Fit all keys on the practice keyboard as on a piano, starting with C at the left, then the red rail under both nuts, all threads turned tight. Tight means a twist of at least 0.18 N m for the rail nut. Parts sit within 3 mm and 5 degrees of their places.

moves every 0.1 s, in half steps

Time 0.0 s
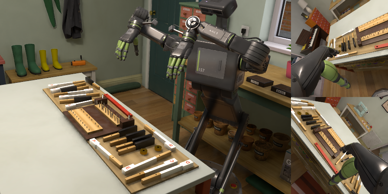C523 R486607626501600501443501418096t515488623i521606624m504606625r487607622l472604602e491584718 L540608571500600500558500582096t515512623i521394624m504394625r487393622l472396602e615577546

R503498499 L503498499
B503498497
B512494488
R500498500 B524489476
B536483464
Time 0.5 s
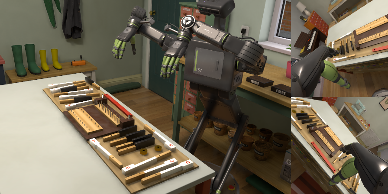C523 R480606629500600500439500421096t515488623i521606624m504606625r487607622l472604602e489584719 L531607571500600500562500579096t515512623i521394624m504394625r487393622l472396602e606577543

B545478456
B551474450
B555472446
B555472445
B552473446
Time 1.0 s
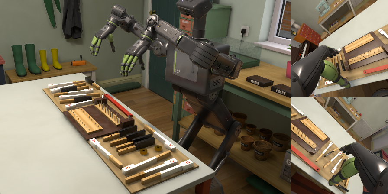C523 R451605638500600501425501434096t515488623i521606624m504606625r487607622l472604602e476584726 L489607571500600501576500565096t515512623i521394624m504394625r487393622l472396602e559577532

L492504503 B547473450
B542478461
B531484471
B518491481
B506498493
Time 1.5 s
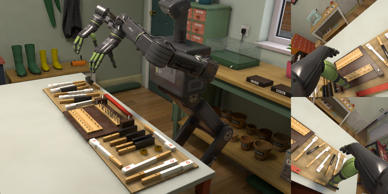C523 R428608651502600500418502443096t515488623i521606624m504606625r487607622l472604602e466593736 L459608581502600499583499556096t515512623i521394624m504394625r487393622l472396602e518576536

hold
R510496502
hold
hold
R486506515
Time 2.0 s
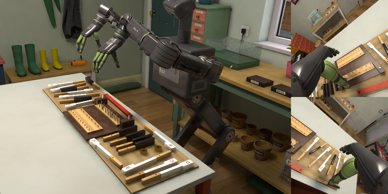C523 R431607649501600501418502443096t515488623i521606624m504606625r487607622l472604602e467593735 L462608579501600500583500556096t515512623i521394624m504394625r487393622l472396602e519576535

hold
hold
hold
hold
R498504510 L499502506 E503502
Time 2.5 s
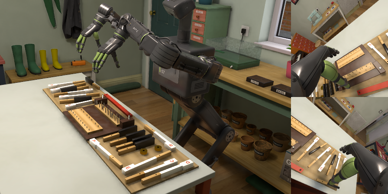C523 R432607649501600501418501443096t515488623i521606624m504606625r487607622l472604602e467592735 L462608578500600500583500556096t515512623i521394624m504394625r487393622l472396602e519576535

E521514
E548531
E571547
E576550
E557538
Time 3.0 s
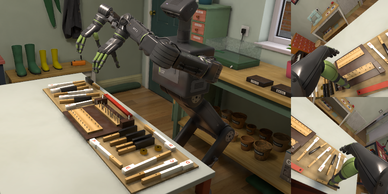C523 R431607649501600501418501443096t515488623i521606624m504606625r487607622l472604602e466593735 L462608579500600500583500556096t515512623i521394624m504394625r487393622l472396602e519576535

hold
hold
R499500509
hold
L498500503
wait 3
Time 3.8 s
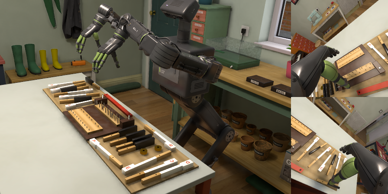C523 R431607649501600501418501443096t515488623i521606624m504606625r487607622l472604602e466592735 L462608579500600500583500556096t515512623i521394624m504394625r487393622l472396602e519576535

Li501500500r500513502l500503502
Li502500500m501500500r500546492l502524507
Li502500500m502500500r502561468l506556494
Lr503548450l507560465
Lr502520455l504536454
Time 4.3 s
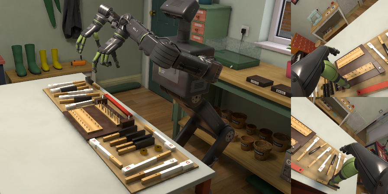C523 R431607649501600501418501443096t515488623i521606624m504606625r487607622l472604602e466592735 L462608579500600500583500556096t515512623i523394624m506394625r490460582l478460583e519576535

Ll501508468
Lr500500492l500499486
hold
Lr500499499l501500498
Ri501500500r500487501l500497502 Ll501500499
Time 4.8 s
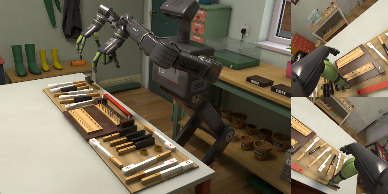C523 R431607649501600501418501443096t515488623i521606624m504606625r487606622l472604602e466592735 L462608579500600500583500556096t515512623i523394624m506394625r490460566l479461561e519576535

Ri502500500m501500500r500460494l502476507
Ri502500500m502500500r502440468l506444494 Ll500500499
Rm502500500r503450451l507440465
Rr503477455l504464454
Rl501492468
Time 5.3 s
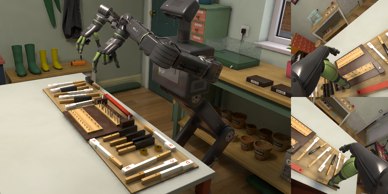C523 R431607649501600501418501443096t515488623i523606624m506606625r490540576l479538574e466592735 L462608579500600500583500556096t515512623i523394624m506394625r490460566l478461560e519576535

Rl500501486
Rr500500497l501501494
R499500509498500499500
R501502506495502497500
R503502499490502493500
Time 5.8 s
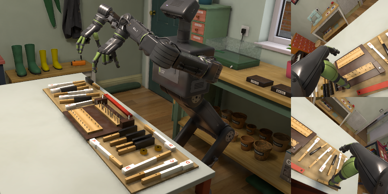C523 R432607648503600498418502443096t515488623i523606624m506606625r490540566l479539559e466593735 L462608579500600500583500556096t515512623i523394624m506394625r490460566l478461560e519576535

R506504492483504489500
R509504484477506484500
R510502478470508480500e508454496
R513500475465512474500e506458495
R514494469458514466500e507466500
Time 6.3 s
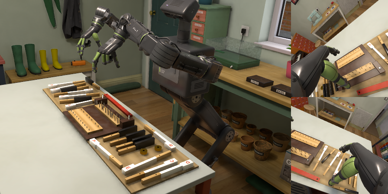C523 R436608639522594472414505449096t515488623i523606624m506606625r490540566l479539559e466597736 L462608579500600500583500556096t515512623i523394624m506394625r490460566l478461560e519576535

R515490464452516460500e506470499
R514480461448518455500e503476499
R512472462444520447500e501480498
R506462463440520439500e501478498
R499452466436522430500
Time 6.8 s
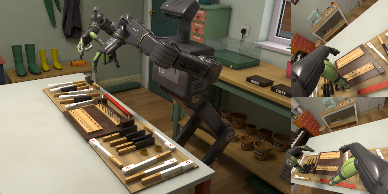C523 R440598624550548428413525457096t515488623i523606624m506606625r490540566l479539559e464608735 L462608579500600500583500556096t515512623i523394624m506394625r490460566l478461560e519576535

R489444473435524422500
R476442481435524414500
R460440492433524406500e499482502
R440446503432526398500e497488501
R421458516429524391500e497482501
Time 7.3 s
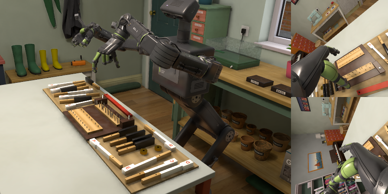C523 R427578617530456416443563447096t515488623i523606624m506606625r490540566l479539559e463619733 L462608579500600500583500556096t515512623i523394624m506394625r490460566l478461560e519576535

R407482526431522385500
R394508531431520380500
R387538534430520375500
R385570533430518372500
R390602529430520372500
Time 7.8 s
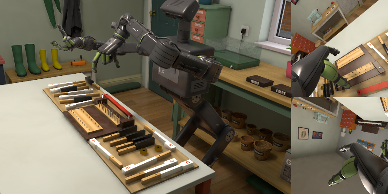C523 R395583624447427456497553415096t515488623i523606624m506606625r490540566l479539559e461626730 L462608579500600500583500556096t515512623i523394624m506394625r490460566l478461560e519576535

R403630521433522372500
R423648510434526373500e460508456
R445652506443530378500e457500453
R466632511454532391500e458494455
R480600523467532407500e464488461
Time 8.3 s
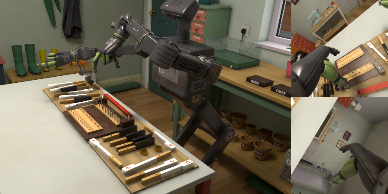C523 R374625629402521504495492400096t515488623i523606624m506606625r490540566l479539559e455627722 L462608579500600500583500556096t515512623i523394624m506394625r490460566l478461560e519576535

R484564538477530424500e470482470
R483532549484528438500e474474478
R484508559489524449500e478468483
R486490566490522454500e483466489
R494484566489518456500e489464495
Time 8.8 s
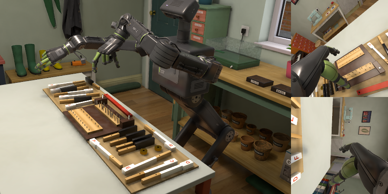C523 R371631642425564519468490406096t515488623i523606624m506606625r490540566l479539559e452618722 L462608579500600500583500556096t515512623i523394624m506394625r490460566l478461560e519576535

R504484561491512457500e490470493
R513488552492506458500e492476494
R519496540492500458500e490480490
R528504526495492458500e486484485
R535508516498486460500e484488482
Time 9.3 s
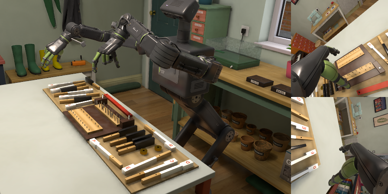C523 R377629655459590516463499407096t515488623i523606624m506606625r490540566l479539559e453610724 L462608579500600500583500556096t515512623i523394624m506394625r490460566l478461560e519576535

R540512505500478461500e480492476
R541514497500472464500e480492476
R543512491501468467500e478492473
R544510489500466471500e478492473
R542508488498464474500e478490473
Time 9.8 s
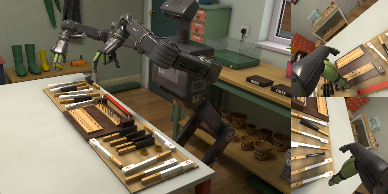C523 R390631652483598509491507401096t515488623i523606624m506606625r490540566l479539559e450608721 L462608579500600500583500556096t515512623i523394624m506394625r490460566l478461560e519576535

R540504488497464476500
R534502489496466481500
R528500490496470485500
R524500493497474486500e484492477
R521498495496478488500e485486480
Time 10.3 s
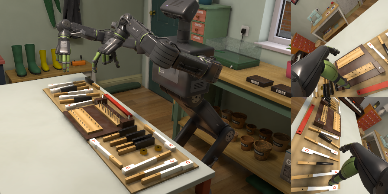C523 R399631649496600503518504402096t515488623i523606624m506606625r490540566l479539559e447608716 L462608579500600500583500556096t515512623i523394624m506394625r490460566l478461560e519576535

R514498497496482492500
R508500498496488495500
R503500499498494496500
hold
hold
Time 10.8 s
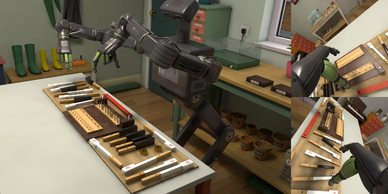C523 R401630648501600500528500404096t515488623i523606624m506606625r490540566l479539559e446607715 L462608579500600500583500556096t515512623i523394624m506394625r490460566l478461560e519576535

hold
hold
R498504503
R497506505
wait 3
R499502504t500510501i500486501m500489500 L509506480500508500500t500490501i500514501m500511500e561498440
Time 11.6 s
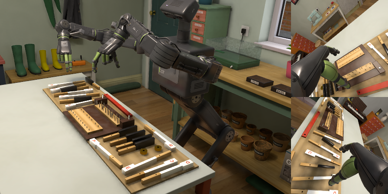C523 R401631648501600500528500404096t515488623i523605624m506606625r490540566l479539559e446608715 L462608578500600500583500555096t515512623i523395625m506394625r490460566l478461560e519576535

Rt500512501i500485501m500488500 L524512454500518500500t500488501i500515501m500512500e589506413
Rt500514501i501487500m500488500 L540518423500530500500t500486501i501513500m500512500e617536386
Rt500512500i501489500m500488500 L551524401500540500500t500488500i501511500m500512500e640562377
Rt500512500i500488500m500488500 L557528391500544500500t500488500i500512500m500512500e655586383
Rt500512500i500488500m500488500 L557528391500544500500t500488500i500512500m500512500
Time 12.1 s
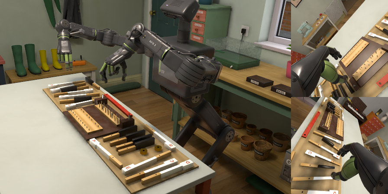C523 R402630648501600500528500404058t515509624i524581625m506585625r490540566l479539559e446607715 L475614554500600500597500526059t515491624i524419625m506416625r490460566l478461560e542584513

Rt500511500i500488500m500488500 L556528393498544499500t500489500i500512500m500512500
Rt500510500i500493500m500488500 L556526393498544499500t500490500i500507500m500512500
R497504505t500509500i500495500m500495500 L556526393500542500500t500491500i500505500m500505500
Rt500502500i500497500m500495500 L556528390500542500500t500498500i500503500m500505500
Rt500503500 L556528390498544499500t500497500
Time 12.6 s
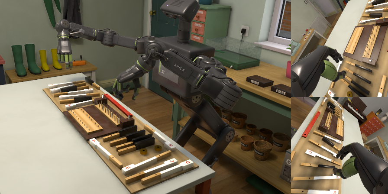C523 R401631649501600500528500404035t515521625i524570626m506572625r490540566l479539559e446607715 L490621524500600500599500486035t515479625i524430626m506428625r490460566l478461560e573600503

Rt500503499i500498499m500498499 L557528391498544499500t500497499i500502499m500502499
Rt501512497i499494498m500495498r500501498l500500498 L556528393500544500500t501488497i499506498m500505498r500500498l500500498
Rt500503500i500498500m500498500r500500499l500499500 L556528393500544500500t500497500i500502500m500502500r501500500l501500500
Rt500508499i499496500m500495499r500500498l500500499 L552526400498542499500t500492499i499504500m500505499r500500498l501500498e534510504
Rt499495501i500503501m500502501r500500501l500500501 L547524411498538499500t499505501i500497501m501498501r500500501l500500501e516506501
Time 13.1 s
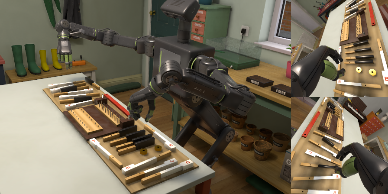C523 R401630649501600500528500404021t515530623i523565625m506566624r490540565l479539558e446607715 L505627494500600500586500449021t515470623i523435625m506434624r490460565l479461558e586606504

L535518434498530499500l500500501e503506499
L524512458498520499500m500497501e500506500
L511504483498510499500
hold
hold
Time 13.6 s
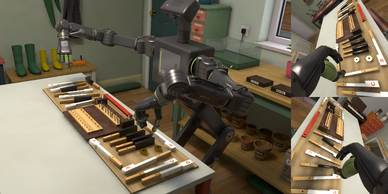C523 R401631649501600500528500404030t515524624i523569625m506569625r490540566l479539559e446607715 L510630486500600500579500439030t515476624i523431625m506431625r490460566l479461560e585606503

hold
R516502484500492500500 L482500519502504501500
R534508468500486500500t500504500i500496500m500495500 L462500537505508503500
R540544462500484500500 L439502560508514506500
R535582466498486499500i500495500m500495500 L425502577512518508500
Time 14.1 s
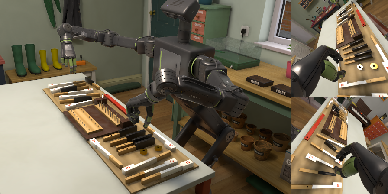C523 R409636642500600501536501407023t515527624i523565625m506565625r490540566l479539559e446609715 L500630495497600505574506433030t515476624i523431625m506431625r490460566l479461560e580607503

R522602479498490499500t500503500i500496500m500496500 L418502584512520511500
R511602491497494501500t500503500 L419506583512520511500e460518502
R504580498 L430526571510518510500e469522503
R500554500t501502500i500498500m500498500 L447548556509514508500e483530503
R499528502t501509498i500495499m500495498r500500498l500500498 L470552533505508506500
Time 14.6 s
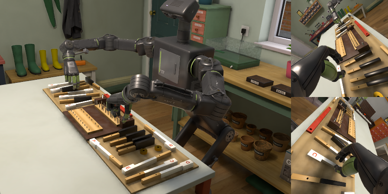C523 R411657639500600499540499408015t515531624i523561625m506561625r490540566l479539559e448615717 L482636513490598516561518423030t515476624i523431625m506431625r490460566l479461560e566611503

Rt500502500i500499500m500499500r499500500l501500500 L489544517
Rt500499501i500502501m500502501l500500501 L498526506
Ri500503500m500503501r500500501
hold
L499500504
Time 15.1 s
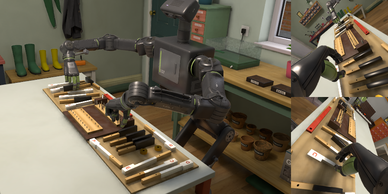C523 R411657639500600499540499408015t515532625i523562625m506562625r490540566l478539560e448615717 L481641514489598516561519423030t515476624i523431625m506431625r490460566l479461560e566614504

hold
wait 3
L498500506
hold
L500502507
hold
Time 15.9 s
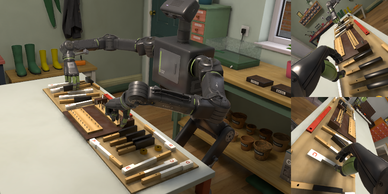C523 R411657639500600499540499408015t515532625i523562625m506562625r490540566l478539560e448615717 L481641514489598516561519423030t515476624i523431625m506431625r490460566l479461560e566614504

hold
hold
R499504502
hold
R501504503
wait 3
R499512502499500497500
